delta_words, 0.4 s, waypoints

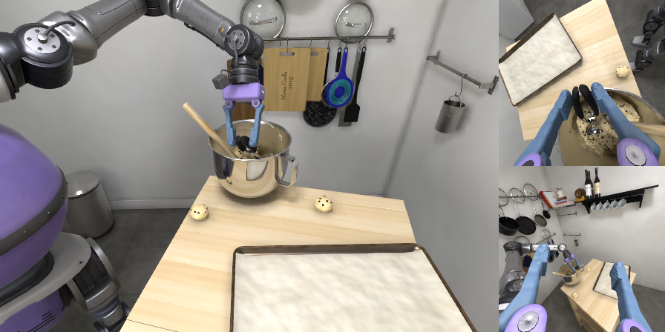R -363 -62 272, 87 7 49, 43 41 -81, 100. L -19 329 591, -3 86 -50, -95 13 28, 32. Camera 551, -1 56 83, 100 1 0

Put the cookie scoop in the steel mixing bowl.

R right 0 L left 2 down 17 near 13 tipaway 7 ccw 1 tipright 2 close 10
